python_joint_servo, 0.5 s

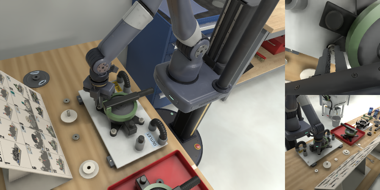R joints -1 41 94 1 45 -40, 494 7 34, 0 1 -100, -65 76 0, 12. Torso joints 543. Base. Camera 709 546 740, -42 -53 -74, -86 50 13
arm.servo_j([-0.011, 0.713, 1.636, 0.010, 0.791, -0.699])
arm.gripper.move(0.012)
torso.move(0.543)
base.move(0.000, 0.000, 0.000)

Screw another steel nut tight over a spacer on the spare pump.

arm.servo_j([-0.010, 0.714, 1.636, 0.008, 0.790, 0.452])
arm.gripper.move(0.008)
